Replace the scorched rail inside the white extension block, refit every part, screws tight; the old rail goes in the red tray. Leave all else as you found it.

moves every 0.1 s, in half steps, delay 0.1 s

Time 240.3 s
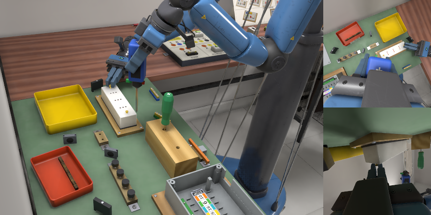C535 R465652497474520406597501474008e547597565 L487606449450587507514500599046e582597461

hold
hold
R502498501500500500512
hold
hold
hold
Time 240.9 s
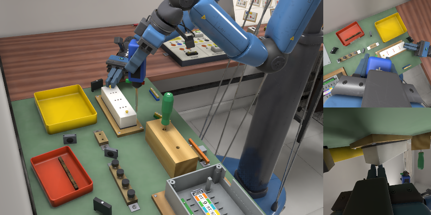C535 R465652497474521406597500474015e547597565 L487606449451587507514500599046e582597461

R500496500
R502488504503494500500
R506474509506486499500
R508452516509482509500
R511432523510480517540
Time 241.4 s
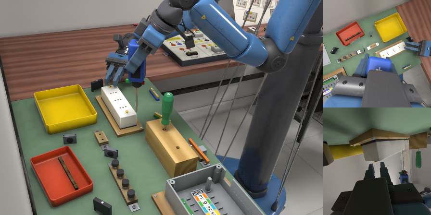C535 R466649498479523405598500479020e548597565 L487606449451587507514500599046e582597461

R506424529509484526540
R500422534506488533540
R498426533503490537540
R497434532503490537540
R497444525504490535536
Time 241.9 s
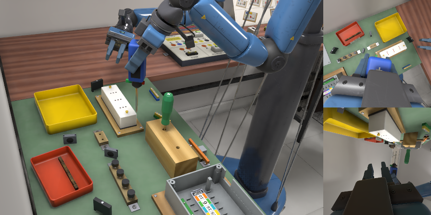C535 R467629507486526405596527493032e554598567 L487606449450587507514500599046e582597461

R499458519505488541500
R499476512509482560500
R499492504511478581500 L499498504
R500498500512476590500 L486500530
R501500498512474593500 L472504556
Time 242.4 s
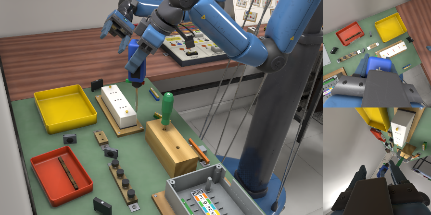C535 R466620511486526404569572510068e554598568 L487606449451587507514500599046e582597461

R500500500512474593500 L465504573
R500500500512474593500 L462504581
R502500501512474593500 L461506582
R502498501512476593500 L459504581
R500498500514476594500 L460504580
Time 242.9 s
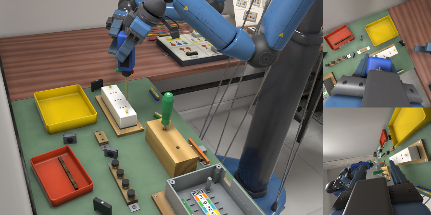C535 R466620511487526404484595528068e554598568 L477608468451587507514500599046e576596466

R500500500514474594500 L460504580
R500500500512474593500 L462506581
R502500501512476593500 L462504581
R502498501512476593500 L464504575
R502498501513476585500 L469502564
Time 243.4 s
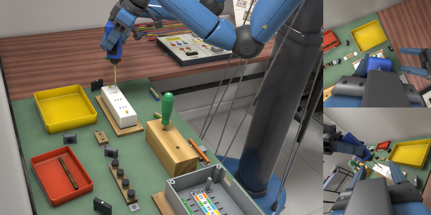C535 R466620511486526404412541524068e554598568 L466610491451587507514500599046e566592473

R500498500509486553500 L483500537
R501500498503496520500
hold
hold
hold
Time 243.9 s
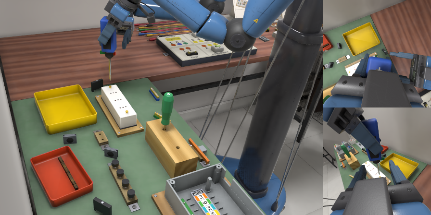C535 R466620511486526404401499514068e554598568 L461611500451587507514500599046e562590476

hold
R496506475
R491514447
R489516436
R493514438
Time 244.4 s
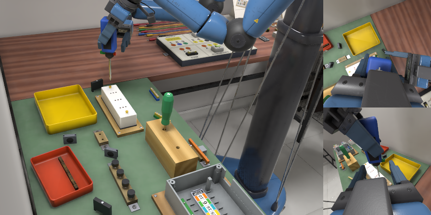C535 R465622505486526404401500514068e553598567 L461611500451587507514500599046e562590476

R506508460
R522502486500500500500
R523498499 L502496501
R519498501
R510498507
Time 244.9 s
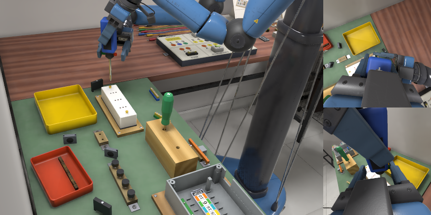C535 R467624496486526404401500514069e554598566 L462611500451587507514500599046e562590476

R503496517
R500490534
R501486550
R501484560
R503484558
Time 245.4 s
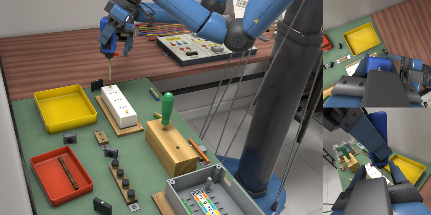C535 R468622503486526404401500514068e556598567 L461611500451587507514500599046e562590476

R502488536
R500496510
hold
hold
hold
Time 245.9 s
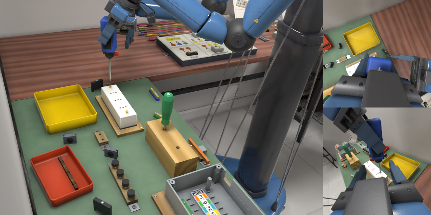C535 R468620511486526404401500514068e556599568 L461611500451587507514500599046e562590476

hold
hold
hold
hold
L502516501
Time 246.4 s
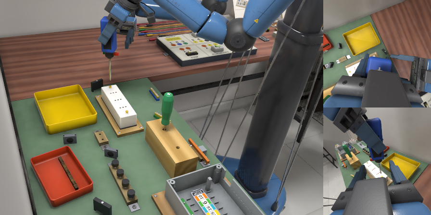C535 R468620511486526404401500514068e556599568 L461611500451587507514500599046e562590476

L502534501
L502532501
L500518500
L503506500
hold
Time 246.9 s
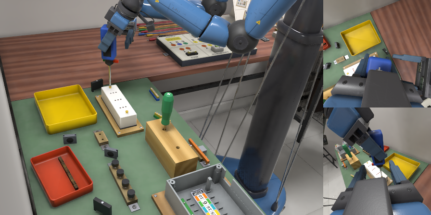C535 R468620511486526404401500514068e556598568 L461617500450587507514500599046e564591476

hold
hold
L500510500
L498516499
L500518500
hold
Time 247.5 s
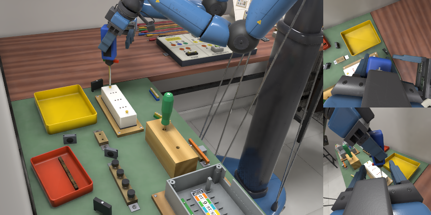C535 R469620511486526404401500514068e556598568 L461617500450586507514501599046e564591476

L498518499
hold
hold
hold
L500518500
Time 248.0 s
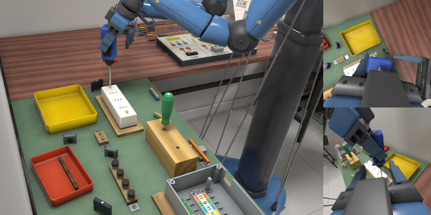C535 R469620511486526404401500514068e556598568 L461617500450586507514501599046e564591476

hold
hold
L498518499
hold
hold
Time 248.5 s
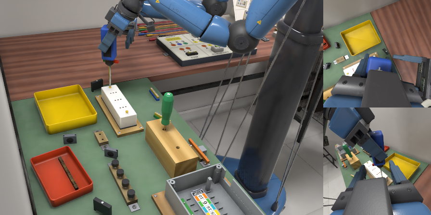C535 R469620511486526404401500514068e556598568 L461618500450586507514501599046e564591476

hold
L500518500
hold
hold
hold
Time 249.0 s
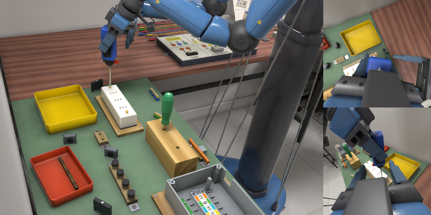C535 R469620511486526404401500514068e556598568 L461618500450586507514501599046e564591476

hold
hold
hold
hold
L500516500
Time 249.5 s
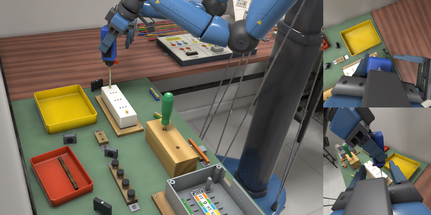C535 R469620511486526404401500514068e556599568 L461618500450586507514501599046e564591476

hold
hold
L498516499
hold
hold
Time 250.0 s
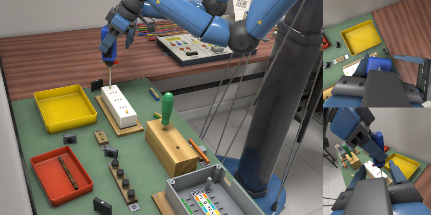C535 R469620511486526404401500514068e556598568 L462618500450586505512501599046e564591476

hold
hold
L500518500
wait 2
L500506500501502498500
L500496500501500498500
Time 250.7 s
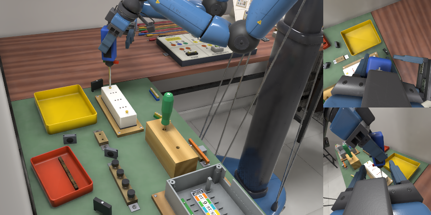C535 R469620511486526404401500514068e556598568 L461618500450586506513501599046e564591476

L498486499501494498500
L501474496501490498500
L510460483
R507498497 L523462465
R517500473 L533476440500502500500
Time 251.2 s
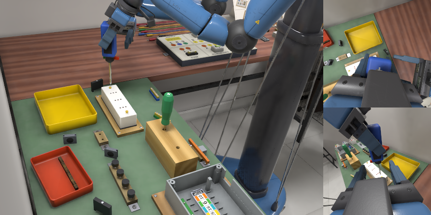C535 R468620511486526404401500514068e556599568 L462613497451587504508500600046e563591476

R528504444 L539492422500504500500
R539506422 L542500417500504500500
R548506409 L542500417500504500500
R550506406 L541498421500504500500
R550506410 L540500427500504500500
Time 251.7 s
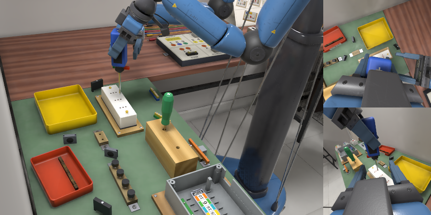C535 R478621492486526404401500514068e563599567 L473611476451587507512499599046e573595468

R543504423 L530506445
R534504438 L520512462497502500500
R517502466 L510508483
R504502491 L503502495500500500500
hold
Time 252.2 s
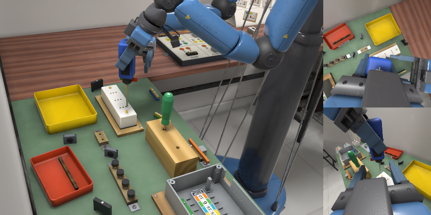C535 R486622476486526404401500514068e566599568 L479613464450587507514500599046e580597465

hold
L502508501
L502516501
L502518501
L500514500
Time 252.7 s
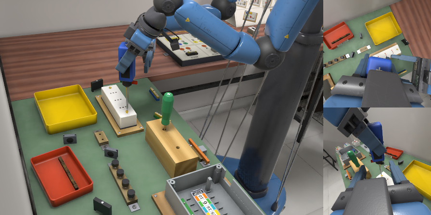C535 R486622476486526404401500514068e566599568 L479616465451587507514500599046e581597465

L500508500
hold
hold
hold
L500510500
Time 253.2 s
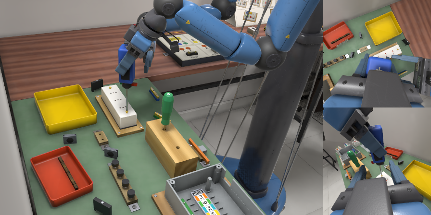C535 R486622476486526404401500514068e566599568 L479617465450586507514500599046e582597465

L500516500
L500518500
hold
hold
hold
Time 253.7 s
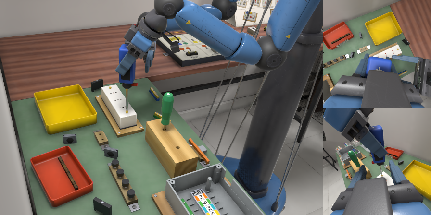C535 R487622476486526404401500514068e566599568 L479617465450586507514501599046e582597465

hold
R498500499 L500520500
hold
hold
hold
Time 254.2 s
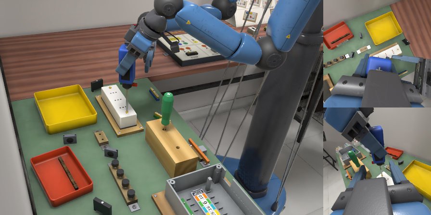C535 R487622476486526404401500514068e566599568 L479617465450586506514501599046e582597465

hold
hold
hold
hold
L500518500
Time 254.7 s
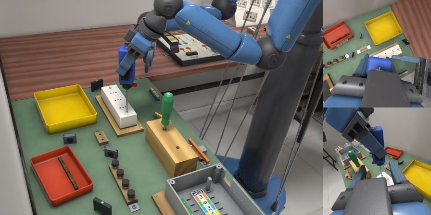C535 R487622476486526404401500514068e566599568 L479617465450586507514501599046e582597465

hold
hold
hold
hold
hold
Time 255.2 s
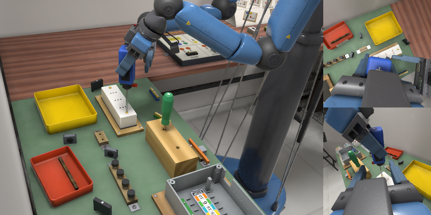C535 R487622476486526404401500514068e566599568 L479618465450586507514501599046e582597465

hold
L500516500
hold
L500516500
hold
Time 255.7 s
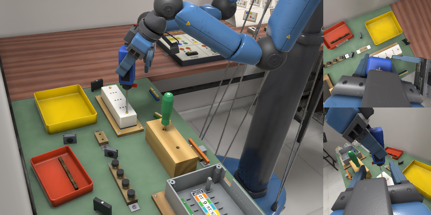C535 R487622476486526404401500514068e566599568 L479618465450586507514501599046e582597465

hold
L500516500
hold
hold
hold
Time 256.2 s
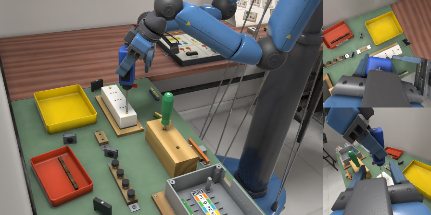C535 R487622476486526404401500514068e566599568 L479618465450586506513501599046e582597465

hold
hold
hold
L500506500
L500496500501500498500
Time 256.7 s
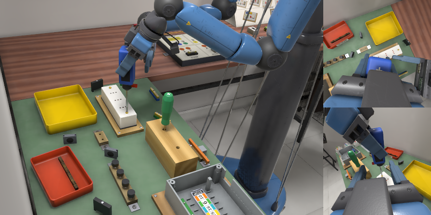C535 R487622476486526404401500514068e566599568 L479618465450586506513501599046e583597465

L500486500501494498500
R501500496 L500472500501492498500
R500500473 L502460501500500500500
R494504447 L503460502500510500500
R491506434 L502476501500510500500
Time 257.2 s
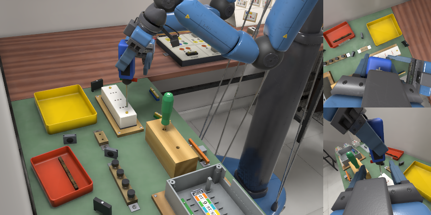C535 R486623471486526404401500514068e564599567 L479612465450587505511500599046e580597465

R488508437
R481504464
R476500493 L500498500
R479498505
R487498508
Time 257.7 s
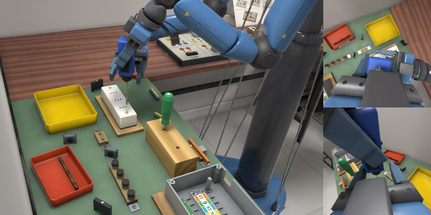C535 R481624461486526404401500514069e556598561 L479611464450586507514500599046e579596465

R497496510
R504496515
R510492531
R515486548
R518484557
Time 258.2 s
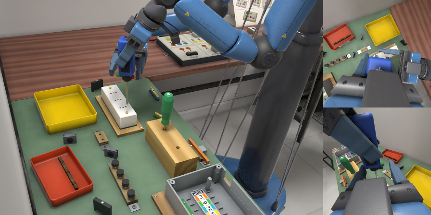C535 R481622467486526404401500514068e557598563 L479611464451587507514500599046e579596465

R518484557
R512490535
R503496510
hold
hold
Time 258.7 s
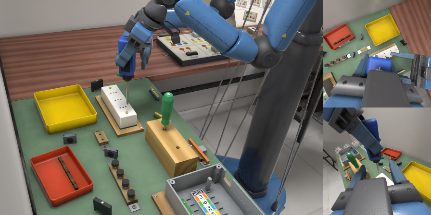C535 R484620476486526404401500514068e564599567 L479610465451587507514500599046e579596465

hold
hold
R504498518510500500500 L508478489500496500500
R506496533520502497500 L517462473500492500500
R506496543528504495500 L527462448500484500500
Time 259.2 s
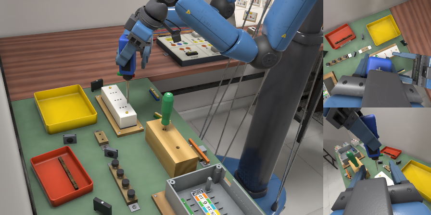C535 R484620479486531406401500514068e565599567 L480608463450587506512500599046e579596464

R507496552531504495500 L538470426500476500500
R508496555533504494500 L544476414500474500500
R508496555533504494500 L548480412500472500500
R508496555535504493500 L551484411500470500500
R508496557535504493500 L555488416500470500500
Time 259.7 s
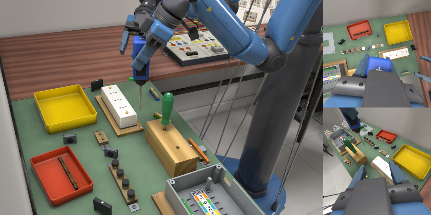C535 R486619493485558420402500518068e568599569 L491601441450587495489499599046e582597461

R507494559533504494500 L567498427498470499500
R506494556532504493500 L579510438498470499500
R508494547529504494500 L584522455500472500500
R508494537523502495500 L580530467500474500500
R504496522512500497500 L562532478498480499500
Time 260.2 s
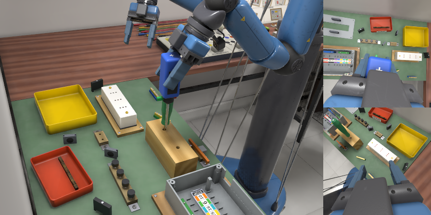C535 R488617508486580441403500523068e566599568 L511604424453587482463499593046e595599463

L539530486498488499500
L519520494500494500500
hold
hold
hold
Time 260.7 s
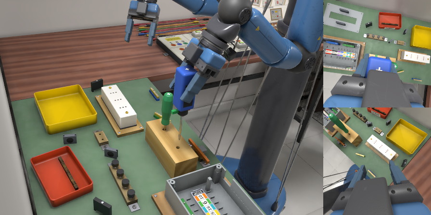C535 R488617509487582444403500523068e565599568 L518609421455587478455500589046e605599468

L500512500
L498526499
L501534498
L501542498500500500508
L500554500
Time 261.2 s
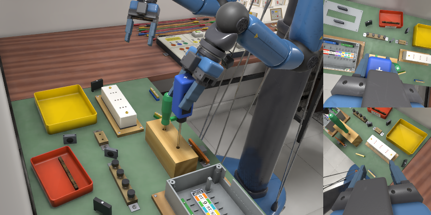C535 R488617509487582444403500523068e565599568 L518616421455587478455500589046e607599469

L500564503
L502560501500500500500
L502550501500500500527
L502528501
hold
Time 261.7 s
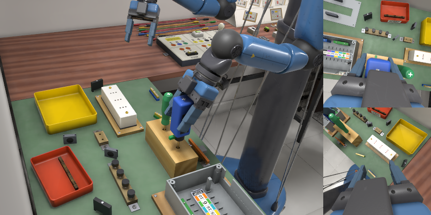C535 R488617509487582444403500523068e565599568 L518631421455587478455500589068e612598472

hold
L500500500
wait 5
L498500499
hold
hold
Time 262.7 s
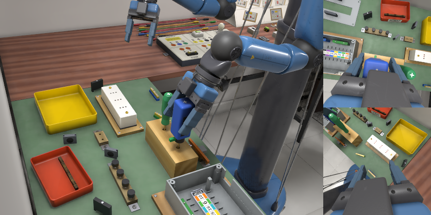C535 R488617509487582444403500523068e565599568 L518632421455587478455500589074e612598472

hold
L517488510502500497500
L538476520504500491500
L555470527507500487500
L559466530507500487500
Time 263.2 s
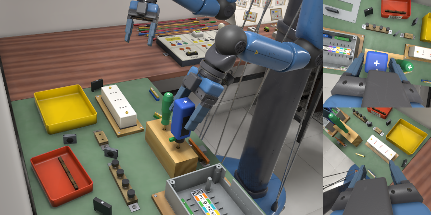C535 R488617509487582444403500523068e565599568 L523628424459589480455500589074e614598473

L555470527505500489500
L542476520504500491500
L523486512
hold
hold
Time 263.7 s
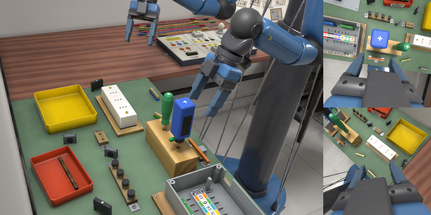C535 R488617510487582444403500523068e565599568 L534622429466592483455500589074e619597476

hold
L500500500
hold
hold
hold
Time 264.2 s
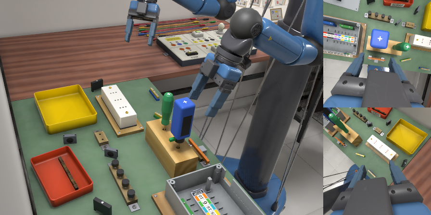C535 R488617509487582444403500523068e565599568 L534622429466593483455500589074e619597476

hold
hold
hold
hold
hold
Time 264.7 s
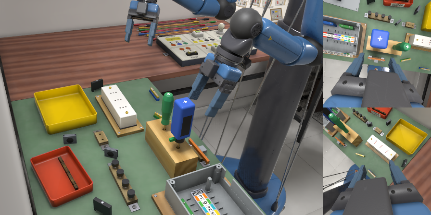C535 R488617509487582444403500523068e565599568 L534622429466593483455500589074e619597476

done
